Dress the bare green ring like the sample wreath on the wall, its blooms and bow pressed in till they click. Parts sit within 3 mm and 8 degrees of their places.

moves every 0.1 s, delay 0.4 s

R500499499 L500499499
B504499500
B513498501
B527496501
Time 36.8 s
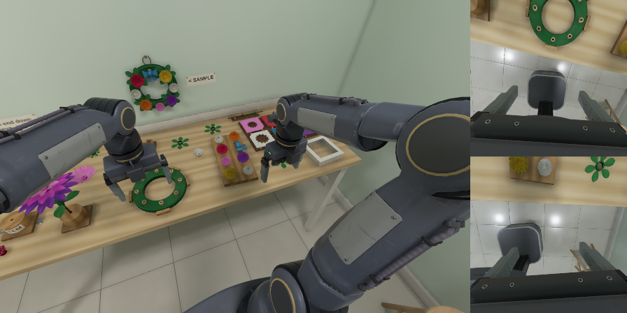C546 R536627354500600500589500546110e560537286 L442616331500600500589500546110e430539255

B540495502
B552493502
B559492503
B562491503
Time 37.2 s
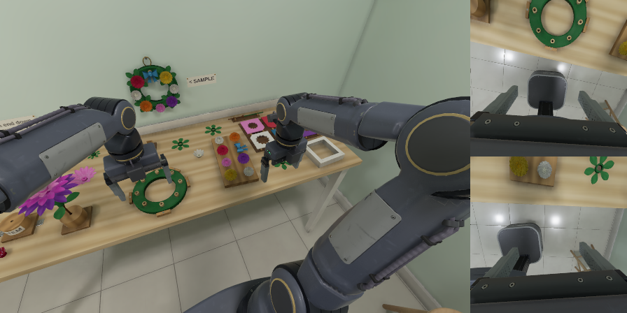C546 R536627354500600500589500546110e560537286 L442616331500600500589500546110e430539256

B564491503
B562491503
B556492503
B547493502
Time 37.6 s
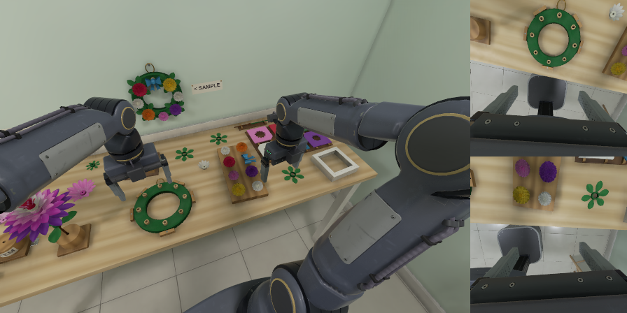C546 R536627354500600500589500547110e561537283 L442616331500600500589500546110e431539253

B536495501
B524497501
L500499497
hold
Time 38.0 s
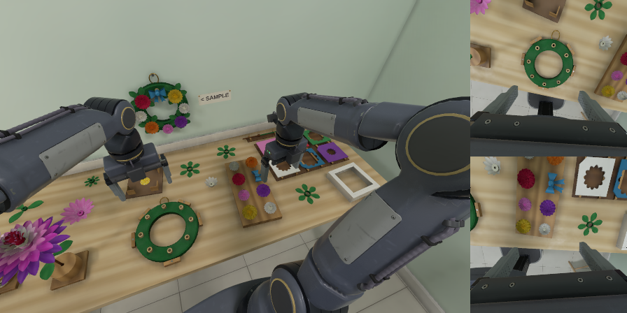C546 R537627353500600500589500547110e560537285 L442616330500600500589500546110e430539254

hold
hold
hold
hold
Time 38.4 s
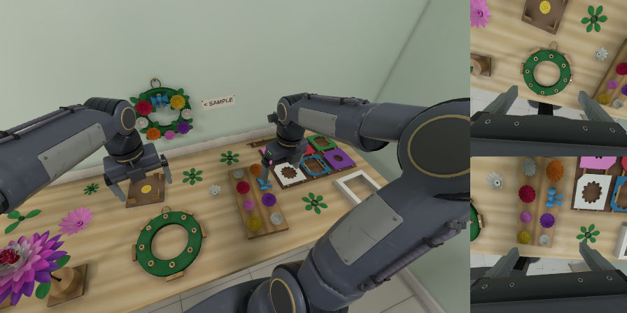C546 R537627353500600500589500547110e560537285 L442616330500600500589500546110e430539255

hold
hold
L490494495
L478488491
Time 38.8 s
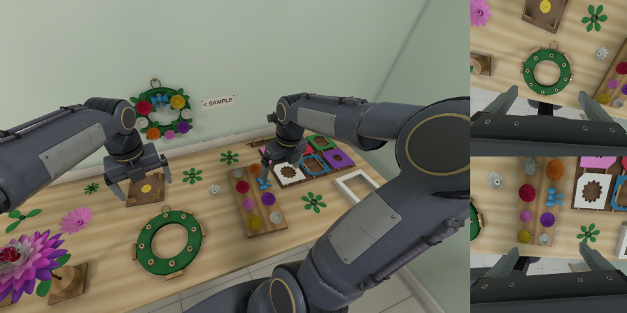C546 R536627354500600500589500547110e560537286 L442616331500600500589500546110e430539256

L466482486
L458479482
L453478480
L451479480
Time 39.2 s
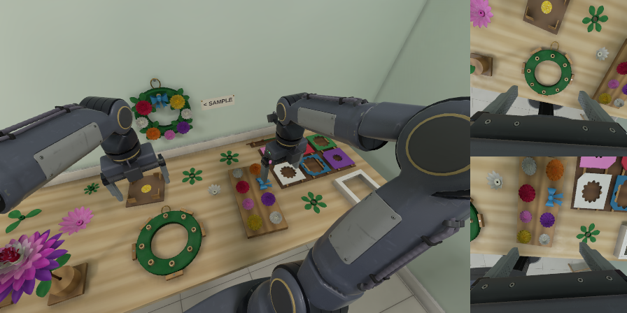C546 R536627354500600500589500547110e560537286 L438614329500600500589500546110e428539253

L450483480500499500500
L449487479500497500500
L449491479500496500500
L449494479500496501500
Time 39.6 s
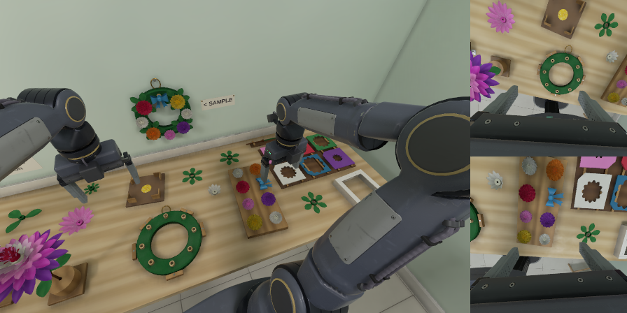C546 R536627354500600500589500547110e560537286 L420606323500600500589500546110e423537245

L449497479500496501500
L450499479500495500500
L449499479500495500500
L449500479500495500500
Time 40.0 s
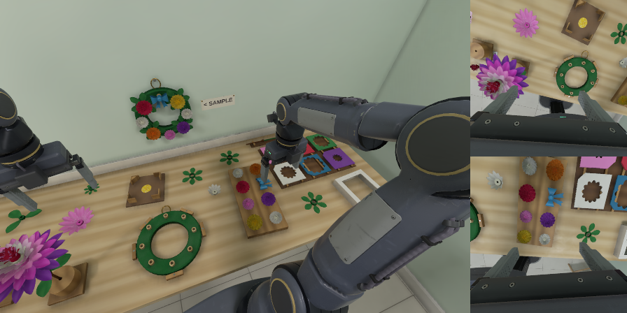C546 R536627354500600500589500547110e560537286 L401602315501600500587499550110e419537240

L448500479500495501500
L449500479500496501500
L451499480500496500500
L453499480500496500500
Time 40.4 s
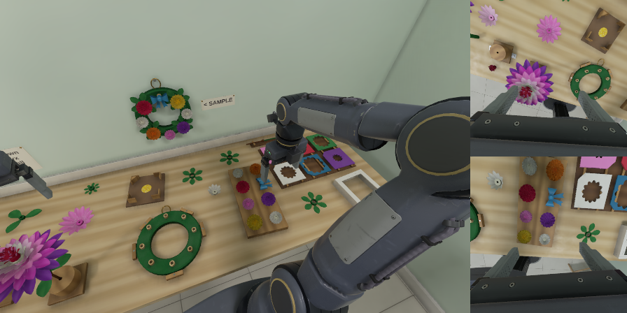C546 R536627354500600500589500547110e560537286 L377601306501600500583499556110e414539237

L463499484500496501500
L476500489
L489500494
L496500498
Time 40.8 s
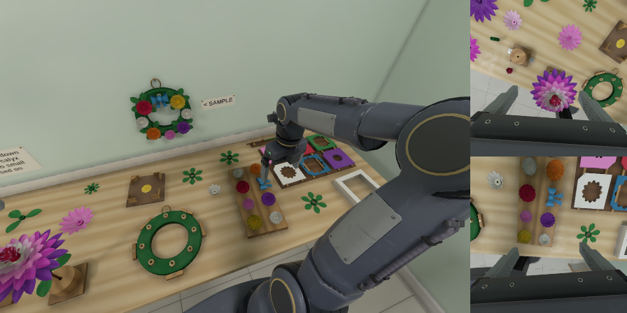C546 R537627354500600500589500547110e560537286 L359601299501600500579499561110e410541239

hold
hold
L501499499
hold
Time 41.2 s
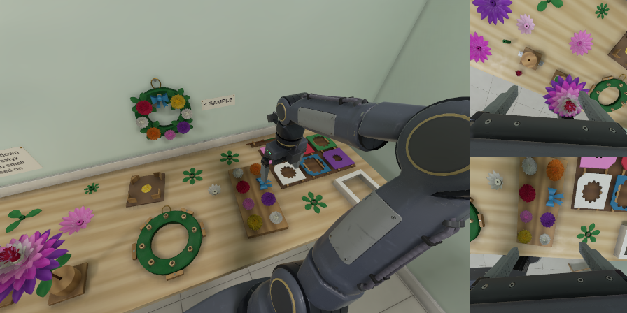C546 R537627354500600500589500547110e560537286 L350602295500600500578500563110e406543241

L501498498
L502498498
hold
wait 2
B500502499
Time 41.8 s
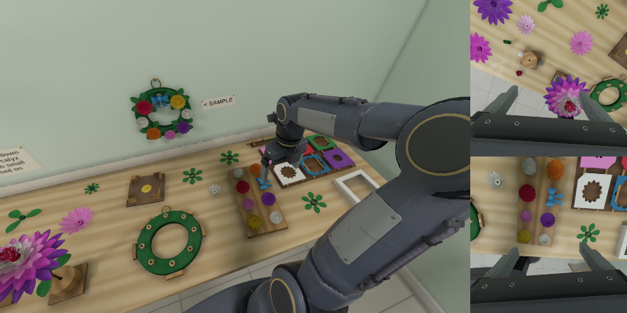C546 R537627354500600500589500547110e560537286 L350601295500600500578500563110e406543241

B499507495
B498515490
B497525485
B496533480
B495541474
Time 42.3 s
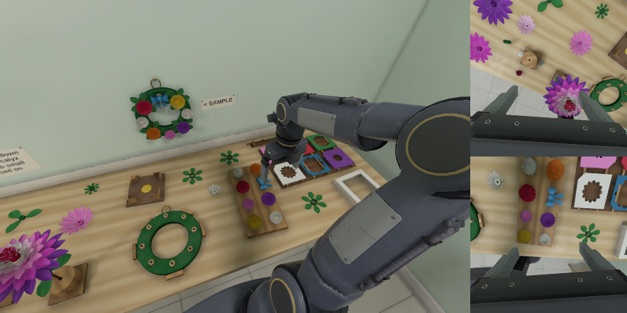C546 R536627354500600500589500547110e560537286 L350601295500600500578500563110e406543240

B494547470
B494553466
B494559463
B494563460
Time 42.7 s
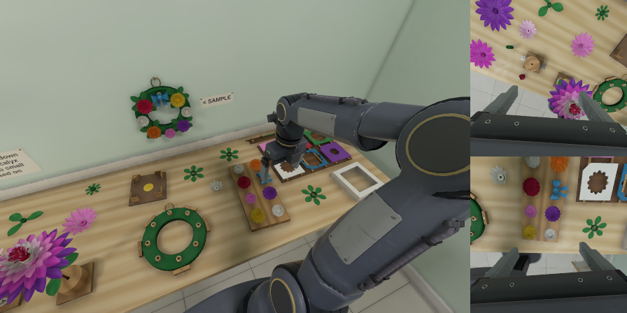C546 R536627354500600500589500547110e560537286 L350601295500600500578500563110e406543240

B493567458
B493570456
B493572454
B493573453
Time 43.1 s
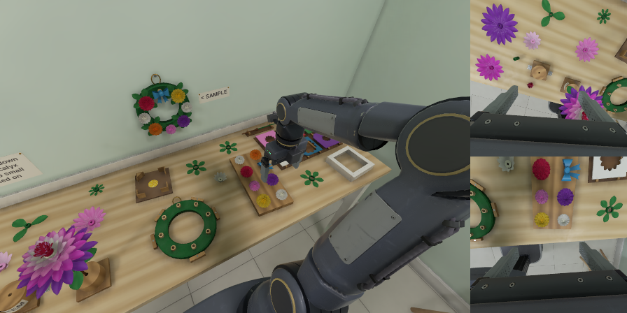C546 R536627354500600500589500547110e562537289 L350601295500600500578500563110e409543241

B493574453
L500499499 B493573454
B493571456
B493568457
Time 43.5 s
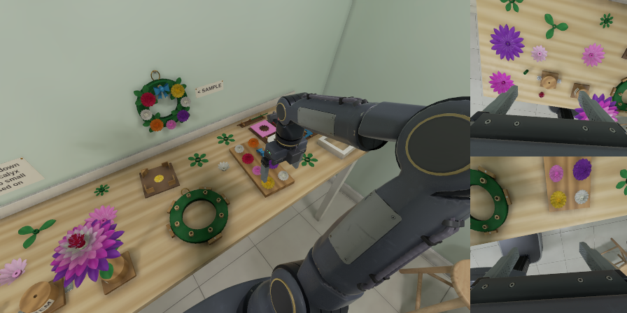C546 R536627354500600500589500547110e560537286 L350601295500600500578500563110e406543241

B494564459
B494559462
B494553467
B495547470
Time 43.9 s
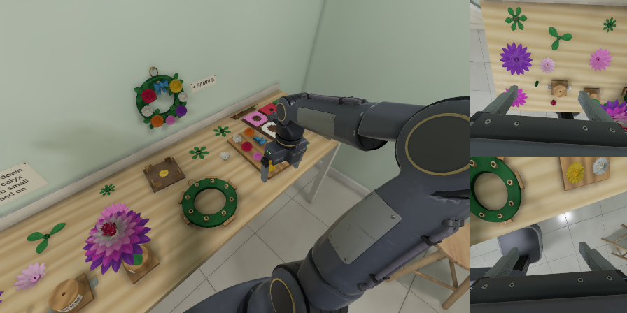C546 R537627354500600500589500547110e560537286 L350601295500600500578500563110e407543241

B496540475
B496532480
B497524485
B498515490
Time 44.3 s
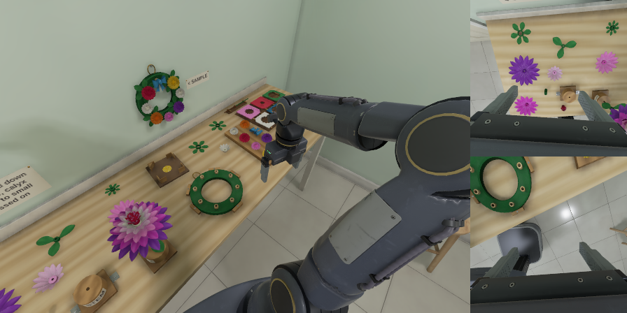C546 R537627354500600500589500547110e561537286 L350601295500600500578500563110e407543241

B499507496
hold
hold
hold
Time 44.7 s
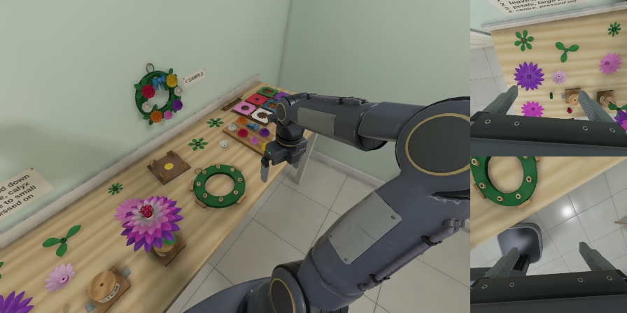C546 R537627354500600500589500547110e561537287 L350601295500600500578500563110e408543241

hold
L493509499500500500460
L485520499500499500460
L476532499500498500460
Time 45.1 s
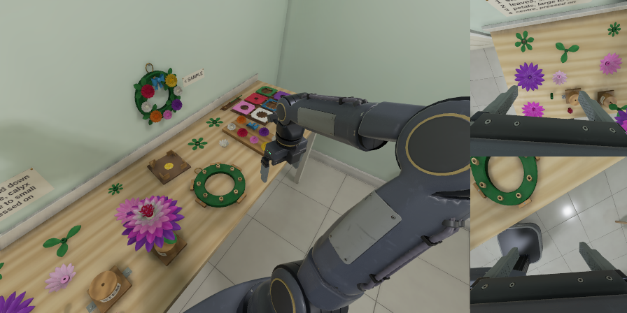C546 R537627354500600500589500546110e560537286 L350601295500600500578500563110e406543241

L470538499
L467542498500499500460
L467543498500498500460
L466544498501498500469
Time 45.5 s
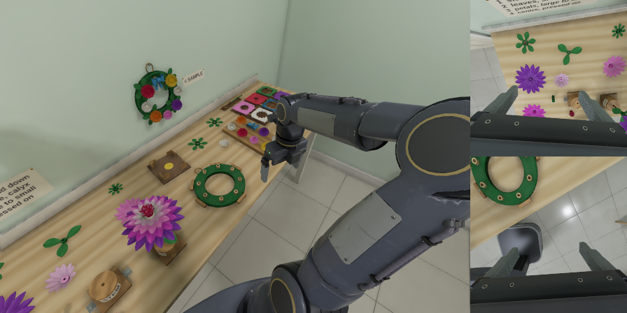C546 R537627354500600500589500547110e560537286 L345607295500600500577500563103e405545242

L467543499501498501500
L467542499
L467544499500498501500
L469545498500498500500
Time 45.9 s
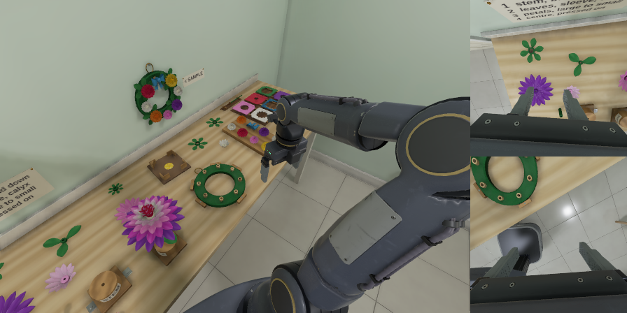C546 R537627354500600500589500547110e560537286 L332625295501600500576500565046e396553249

L472547499500498500500
L479547499
L486546499
L493537499
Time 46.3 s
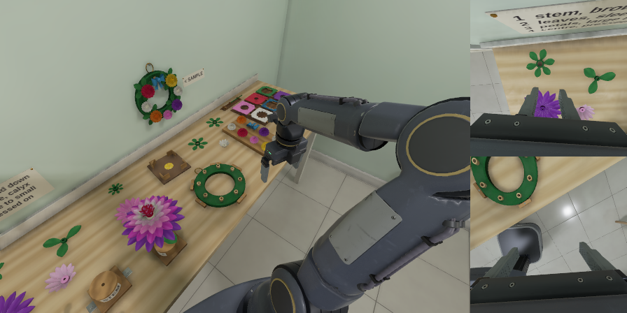C546 R537627354500600500589500547110e560537286 L318643295500600500574500567036e385566255

L497526500
L499513500
hold
hold
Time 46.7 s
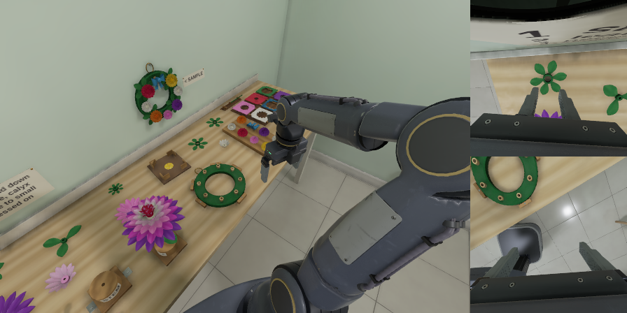C546 R537627354500600500589500547110e561537286 L310664294501600500573500568036e376584259

hold
hold
hold
hold
hold
